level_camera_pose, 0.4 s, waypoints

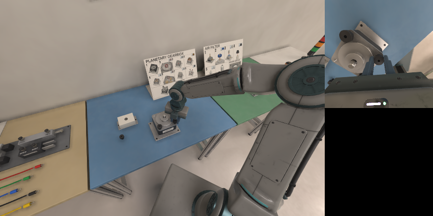R 72 571 386, 0 100 0, 93 0 -38, 25. Base. Head 26 50. Camera 690, 0 77 64, 100 0 0
R518643346500600500593500462025 B500500500 E500500

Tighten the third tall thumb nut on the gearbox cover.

R518643346501600501520501402000 E497498
